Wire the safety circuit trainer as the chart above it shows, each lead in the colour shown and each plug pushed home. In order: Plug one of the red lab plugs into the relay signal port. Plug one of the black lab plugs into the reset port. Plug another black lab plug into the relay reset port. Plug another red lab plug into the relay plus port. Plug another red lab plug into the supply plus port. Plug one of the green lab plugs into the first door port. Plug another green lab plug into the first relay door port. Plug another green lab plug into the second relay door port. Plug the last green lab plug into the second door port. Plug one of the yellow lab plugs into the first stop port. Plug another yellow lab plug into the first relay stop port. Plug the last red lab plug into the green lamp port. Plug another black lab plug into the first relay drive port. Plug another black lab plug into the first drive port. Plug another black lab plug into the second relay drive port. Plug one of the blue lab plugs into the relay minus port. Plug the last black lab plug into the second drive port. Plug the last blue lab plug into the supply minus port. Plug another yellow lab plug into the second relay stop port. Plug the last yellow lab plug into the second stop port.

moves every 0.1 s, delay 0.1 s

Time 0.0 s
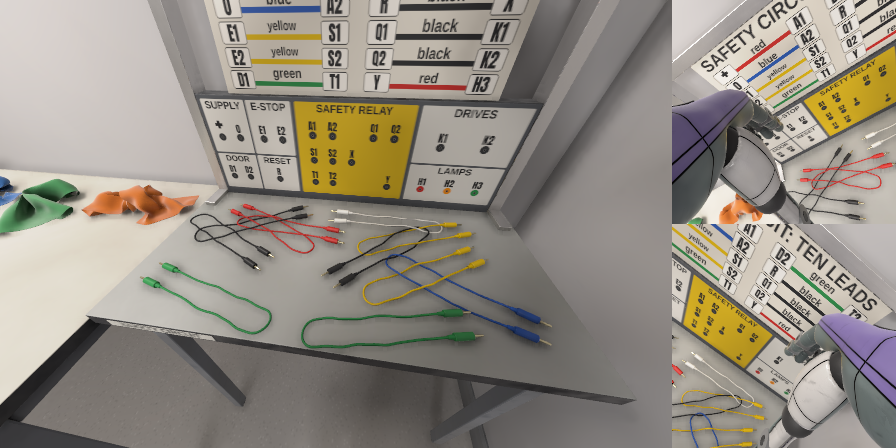C539 R542478314500600500506500600096t515488623i521606624m504606625r487607622e585484263 L463478320500600500495500400096t515512623i521394624m504394625r487393622e418485272 E503539

hold
Lm500502500
Li498500500m500519499r500511501
Li496500500m500544485r500542494
Li495500500m502554462r502563467
Lm502539457r503548448
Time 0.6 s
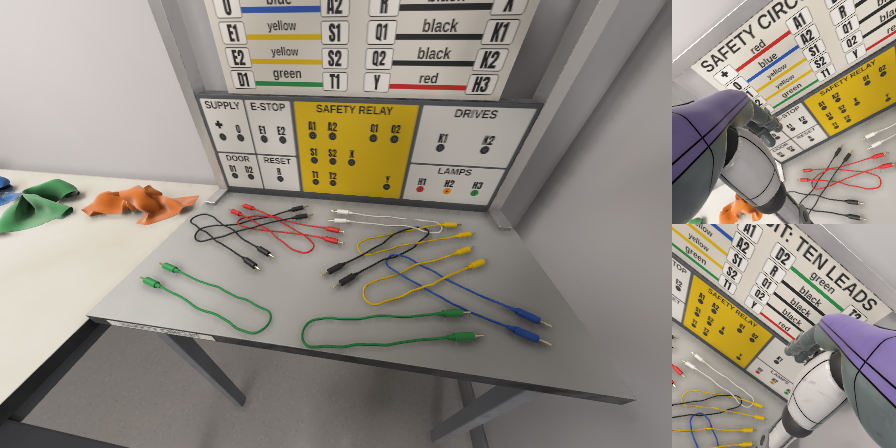C539 R542478314500600500506500600096t515488623i521606624m504606625r487607622e585484263 L463478320500600500495500400085t515512623i518395624m504430616r487426619e418485272 E503539

Li498500500m502515471r502520458
Lm501504488r501502479
Lm500501494r500500492
Lm500500496
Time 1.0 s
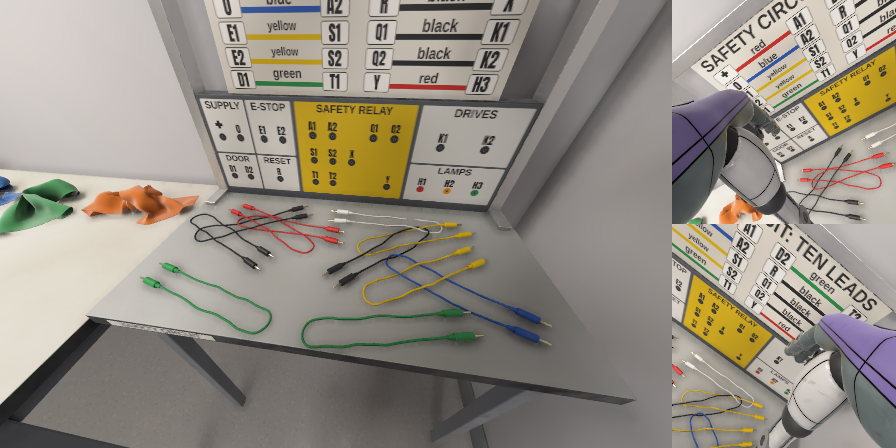C539 R542478314500600500506500600096t515488623i521606624m504606625r487607622e585484263 L463478320500600500495500400072t515512623i515395624m506457578r490460569e418485272 E503539

Rm500498500
Ri498500500m500481499r500489501
Ri496500500m500456485r500458494
Ri495500500m502446462r502437467
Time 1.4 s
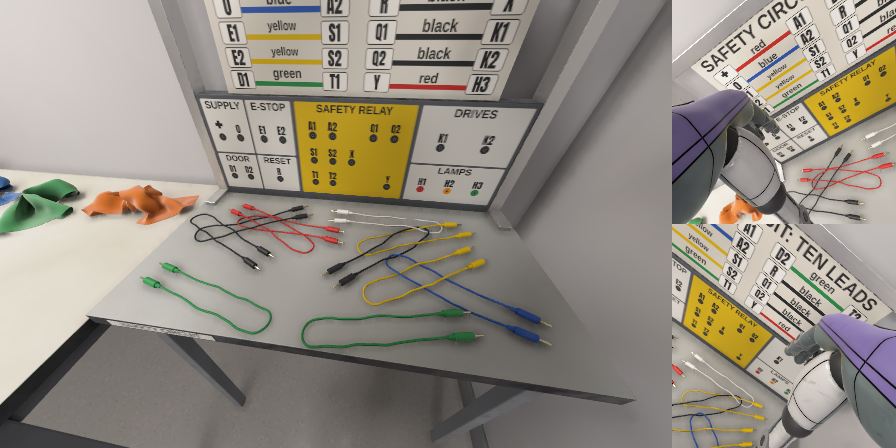C539 R542478314500600500506500600096t515488623i520606624m504592625r487598623e585484263 L463478320500600500495500400072t515512623i515394624m506456575r490460566e418485272 E503539

Rm502461457r503452448
Ri498500500m502484471r502481459
Rr501497481
Rm500499494r500499493
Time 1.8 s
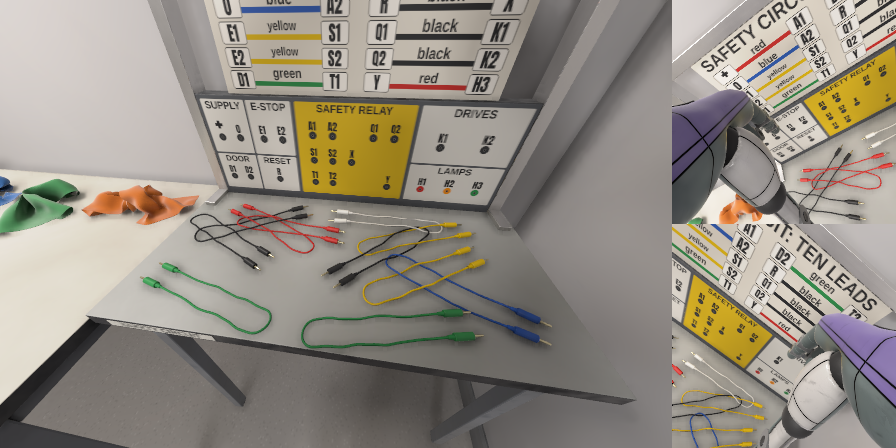C539 R542478314500600500506500600071t515488623i516604624m506544581r490540574e585484263 L463478320500600500495500400072t515512623i515394624m506456575r490460566e418485272 E503539

Rm500500495r500500495
hold
R500501500 L500501500
Re503498500 Le497498499
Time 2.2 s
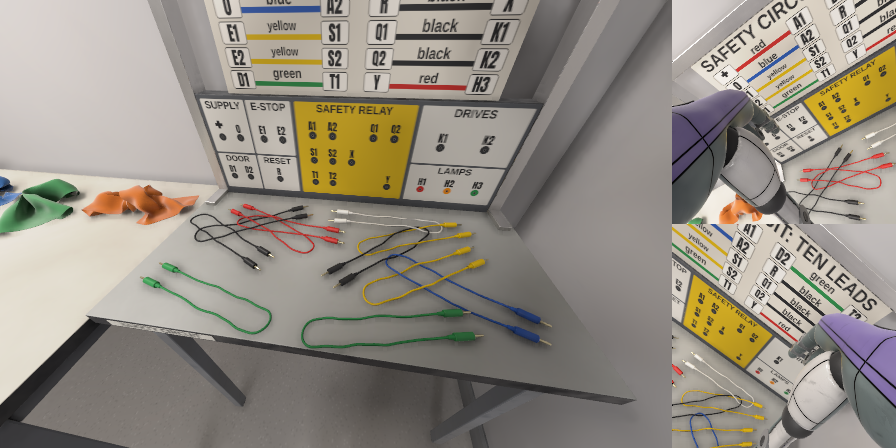C539 R542478314500600500506500600072t515488623i515606624m506543574r490540566e585484263 L463478320500600500495500400072t515512623i515394624m506456575r490460566e418485272 E503539

Re505497500 Le495496499
Re506496500 Le494496500
Re507496500 Le494496501
R500501501e507495500 Le493495500
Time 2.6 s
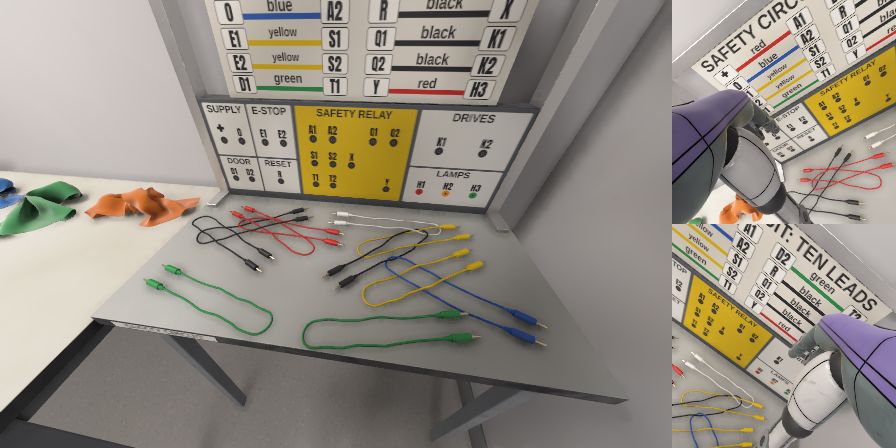C539 R542481314500600500506500600072t515488623i515606624m506543574r490540566e587486264 L463481320500600500495500400072t515512623i515394624m506456575r490460566e416487272 E503539

Re508493499 L500501501e492494500
Re508493499 Le491493499
Re509492499 L500501500e491492499
Re509492499 Le491492499
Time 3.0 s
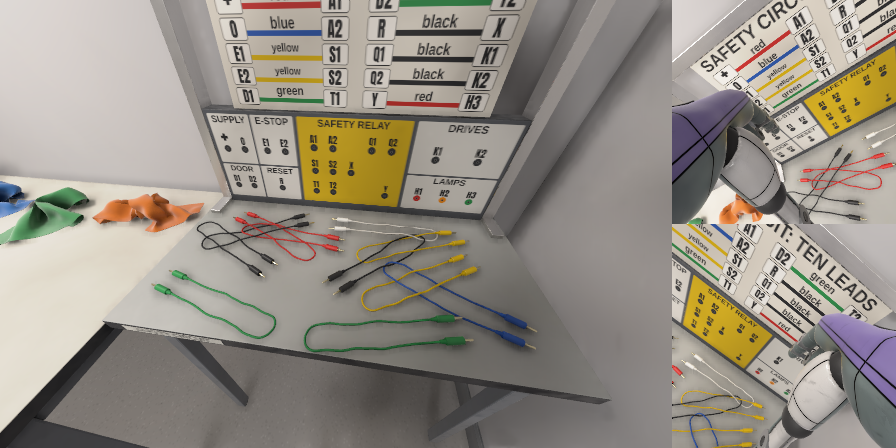C539 R542488316500600500506500600072t515488623i515606624m506543574r490540566e591489265 L463489322500600500495500400072t515512623i515394624m506456575r490460566e412491274 E503539

Re509491498 Le491491499
R500501500e509490497 Le491490498
Re509490497 Le491490498
Re508490497 Le491490497
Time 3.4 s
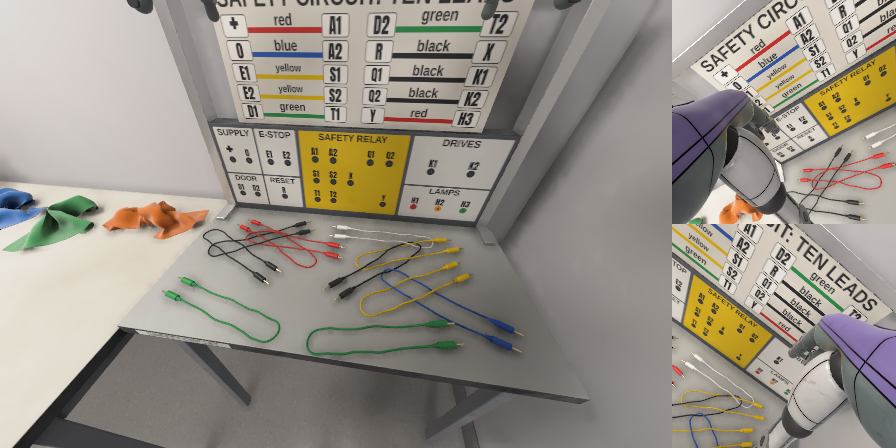C539 R542496318500600500506500600072t515488623i515606624m506543574r490540566e594494266 L463496324500600500495500400072t515512623i515394624m506456575r490460566e409496275 E503539

Re508489497 Le492489496
Re507489496 Le492489496
Re507488495 Le493488496
Re507488495 Le493488495
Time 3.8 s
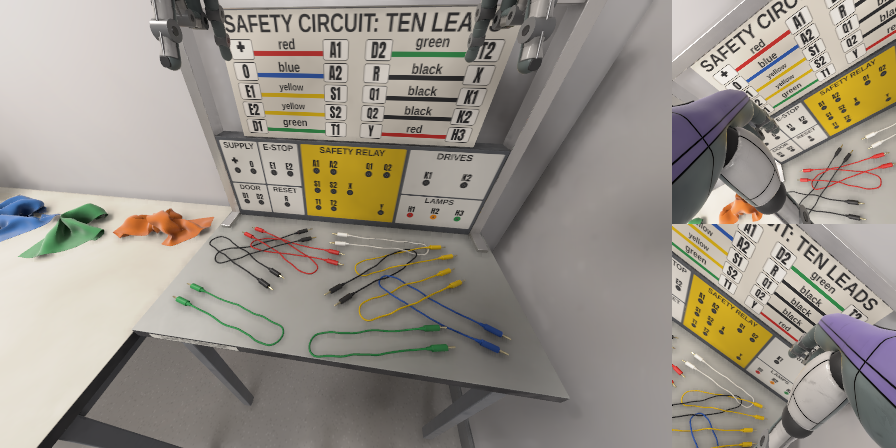C539 R542506320500600500506500600072t515488623i515606624m506543574r490540566e597499267 L463506326500600500495500400072t515512623i515394624m506456575r490460566e406501276 E503539

Re506487494 Le493487494
Re505488494 Le494488494
Re504489494 Le495489494
R500499500e503490495 L500500500e496490495
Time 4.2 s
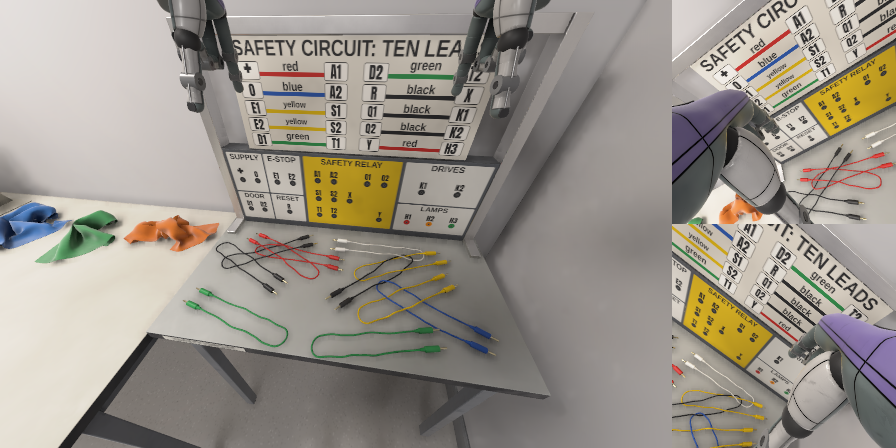C539 R542517324500600500506500600072t515488623i515606624m506543574r490540566e600503268 L463517330500600500495500400072t515512623i515394624m506456575r490460566e403505277 E503539

Re503491496 L500499500e497491495
L500498500e499492497
R501500500e502495497 Le498495496
Re502495496 L500499499
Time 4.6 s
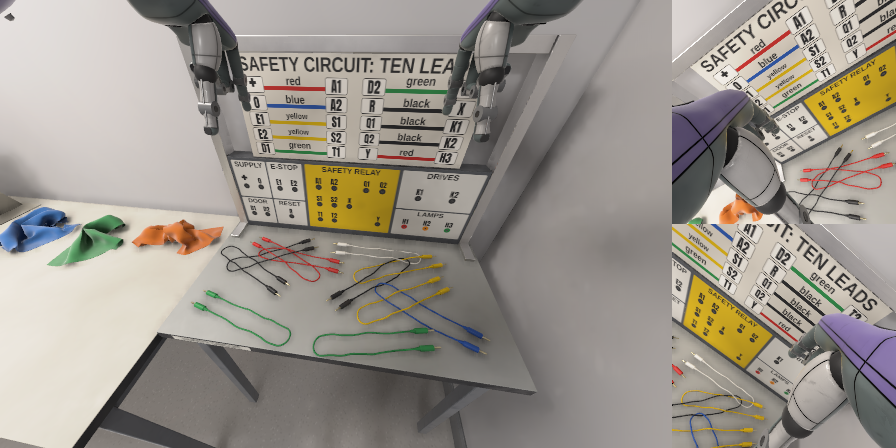C539 R543523327500600500506500600072t515488623i515606624m506543574r490540566e602506269 L464523333500600499495499400072t515512623i515394624m506456575r490460566e402508278 E503539

hold
hold
hold
hold
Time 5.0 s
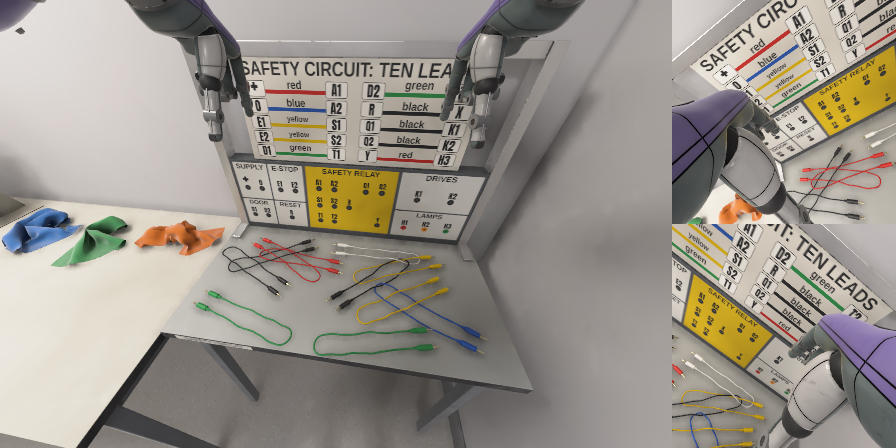C539 R543525328500600500506500600072t515488623i515606624m506543574r490540566e602507270 L464525334500600499495499400072t515512623i515394624m506456575r490460566e402509278 E503539

hold
hold
hold
L501501500500501500500
L504505500499502500500
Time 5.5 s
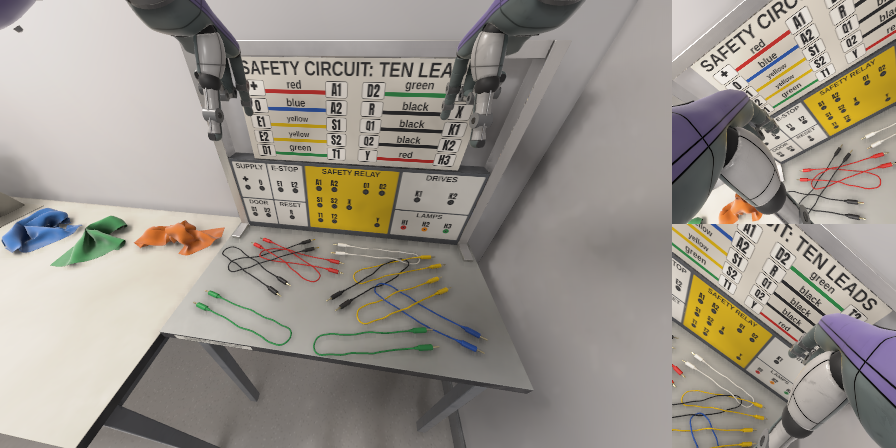C539 R543524328500600500506500600072t515488623i515606624m506543574r490540566e602507269 L464524334500600500495500400072t515512623i515394624m506456575r490460566e402509278 E503539

L506509500499504500500e503507506
L508512500498505500500e503513509
L510515500498507500500e503514509
L512519499497508499500e504518509
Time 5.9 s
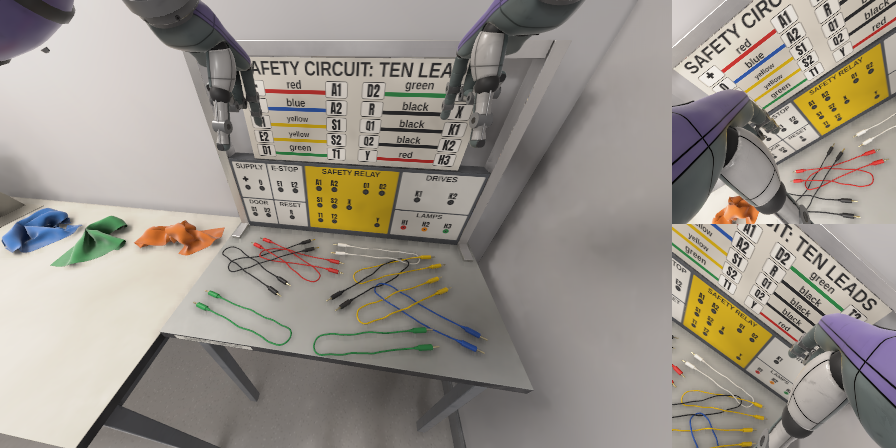C539 R543524328500600500506500600072t515488623i515606624m506543574r490540566e602507269 L467529334500600497487497401072t515512623i515394624m506456575r490460566e403513281 E503539

L514523498497509499500e503522510
L515524498497510498500e504524510
L516528497496511498500e504529510
L516529495496512497500e505532509
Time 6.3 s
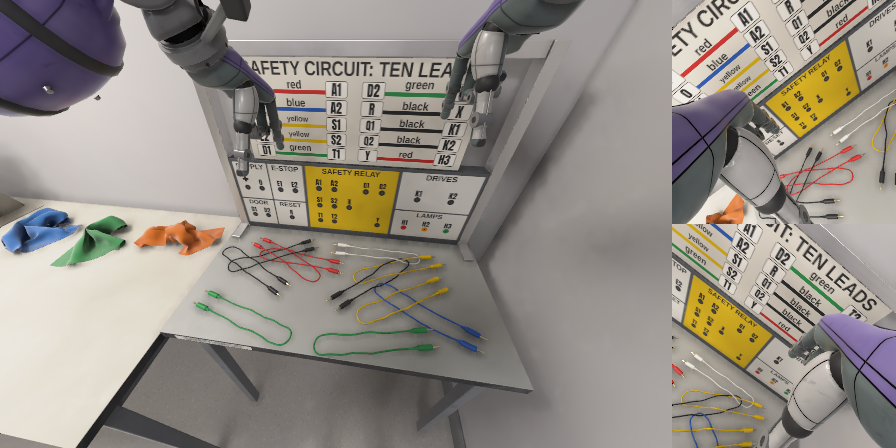C539 R543524328500600500506500600072t515488623i515606624m506543574r490540566e602507269 L473539333501600492475493404072t515512623i515394624m506456575r490460566e404521284 E503539

L517530493496512496500e504535507
L516531492496512495500e504538505
L515532491496512494500e505542503
L513532490497510493500e504544499
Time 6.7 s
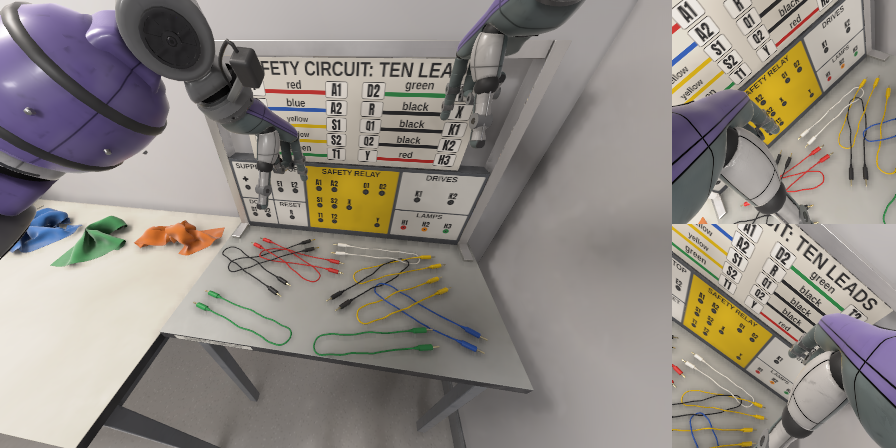C539 R543524328500600500506500600072t515488623i515606624m506543574r490540566e602507269 L481554329506599485455489411072t515512623i515394624m506456575r490460566e406540288 E503539

L511533489497510493500e504545495
L509531489497509492500e504545492
L507531488497507492500e504545488
L505532487497506492500e504546483
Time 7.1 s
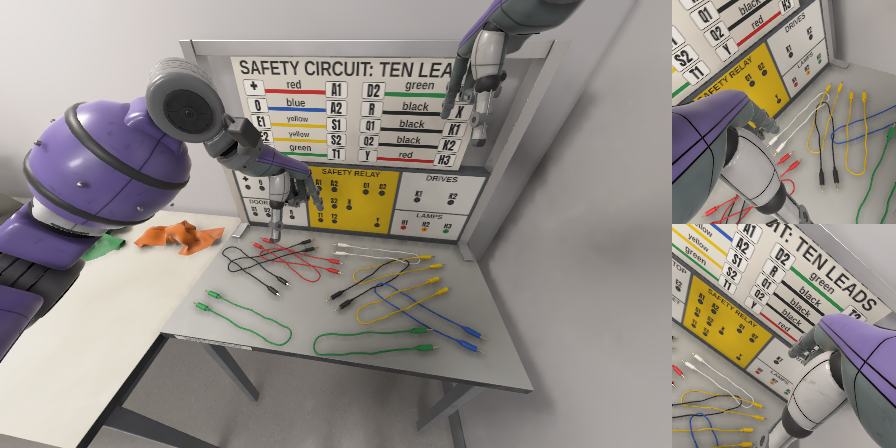C539 R543524328500600500506500600072t515488623i515606624m506543574r490540566e602507269 L485568323515597479442492419072t515512623i515394624m506456575r490460566e408560284 E503539

L502529487497505491500e504543479
L499529487498503492500e503541476
L496530487498502492500e503540473
L494529488498501493500e503537470
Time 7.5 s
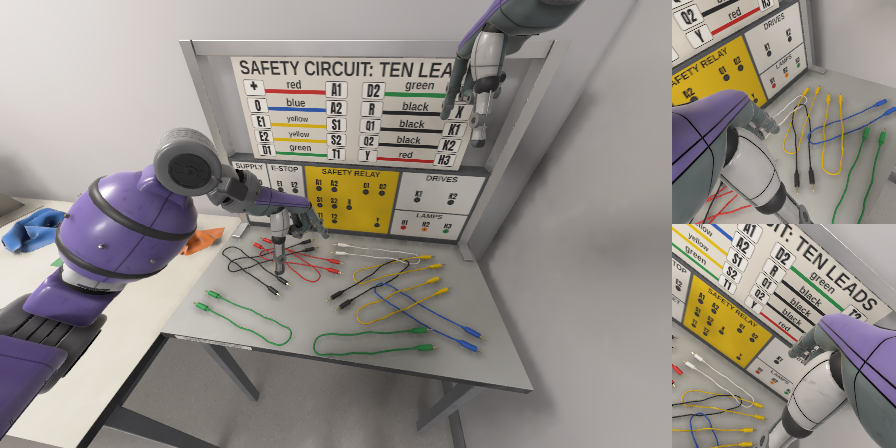C539 R543524328500600500506500600072t515488623i515606624m506543574r490540566e602507269 L485580318526593475437497422072t515512623i515394624m506456575r490460566e409578274 E503539

L492527488498499494500e503532469
L490526487498498495500e502529467
L489525487499498496500e501524467
L488524487499498497500e501521467
